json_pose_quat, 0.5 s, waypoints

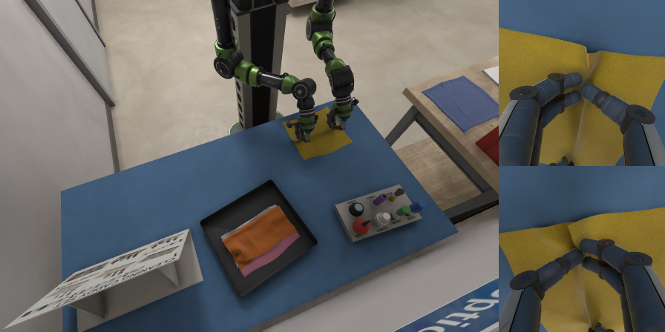R 427 -40 846, -2 0 -100, -99 12 2, 0, tips 0 -7 143, 12 6 145, -12 7 145. L 436 125 846, -2 0 -100, 100 2 -2, 0, tips 0 7 143, 12 -8 145, -12 -7 145. Base. Camera 902 -486 1738, -44 17 -88, 41 91 -3
{"right": {"position": [0.427, -0.040, 0.846], "rotation": [0.008, 0.664, -0.748, -0.007], "gripper": 0.000, "thumb": [0.000, -0.007, 0.143], "index": [0.012, 0.006, 0.145], "middle": [-0.012, 0.007, 0.145]}, "left": {"position": [0.436, 0.125, 0.846], "rotation": [0.009, -0.700, -0.714, 0.006], "gripper": 0.000, "thumb": [0.000, 0.007, 0.143], "index": [0.012, -0.008, 0.145], "middle": [-0.012, -0.007, 0.145]}, "base": [0.000, 0.000, 0.000]}

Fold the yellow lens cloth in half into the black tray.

{"right": {"position": [0.426, -0.041, 0.869], "thumb": [0.000, -0.004, 0.142], "index": [0.012, 0.004, 0.144], "middle": [-0.012, 0.004, 0.144]}, "left": {"position": [0.435, 0.124, 0.869], "rotation": [0.008, -0.700, -0.714, 0.005], "thumb": [0.000, 0.005, 0.142], "index": [0.012, -0.006, 0.144], "middle": [-0.012, -0.005, 0.144]}}
